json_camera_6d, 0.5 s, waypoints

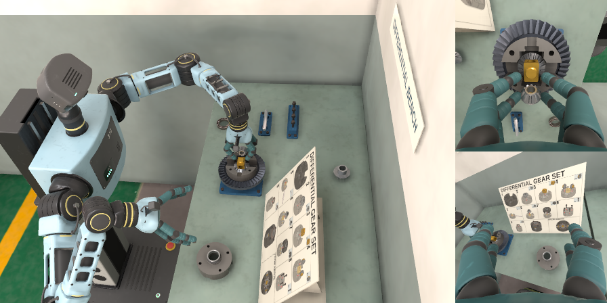R -105 163 1085, 88 8 47, 12 92 -38, 112, tips 19 -66 131, 19 66 131, -19 66 131, -19 -66 131. L 47 4 1464, 9 65 76, -99 -5 16, 29, tips 19 23 131, 19 -23 131, -19 -24 131, -19 24 131. Base. Camera 1223, -8 -66 -75
{"right": {"position": [-0.105, 0.163, 1.085], "rotation": [0.463, -0.385, -0.798, 0.118, 0.919, -0.375], "gripper": 0.112, "thumb": [0.019, -0.066, 0.131], "index": [0.019, 0.066, 0.131], "middle": [-0.019, 0.066, 0.131], "ring": [-0.019, -0.066, 0.131]}, "left": {"position": [0.047, 0.004, 1.464], "rotation": [-0.138, 0.762, -0.633, -0.986, -0.047, 0.159], "gripper": 0.029, "thumb": [0.019, 0.023, 0.131], "index": [0.019, -0.023, 0.131], "middle": [-0.019, -0.024, 0.131], "ring": [-0.019, 0.024, 0.131]}, "base": [0.000, 0.000, 0.000]}

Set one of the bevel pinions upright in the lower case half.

{"right": {"position": [-0.105, 0.163, 1.085], "rotation": [0.464, -0.385, -0.798, 0.117, 0.919, -0.375], "gripper": 0.112, "thumb": [0.019, -0.066, 0.131], "index": [0.019, 0.066, 0.131], "middle": [-0.019, 0.066, 0.131], "ring": [-0.019, -0.066, 0.131]}, "left": {"position": [0.047, 0.016, 1.471], "rotation": [-0.133, 0.800, -0.585, -0.987, -0.051, 0.155], "gripper": 0.029, "thumb": [0.019, 0.023, 0.131], "index": [0.019, -0.022, 0.131], "middle": [-0.019, -0.005, 0.124], "ring": [-0.019, 0.007, 0.125]}, "base": [0.000, 0.000, 0.000]}
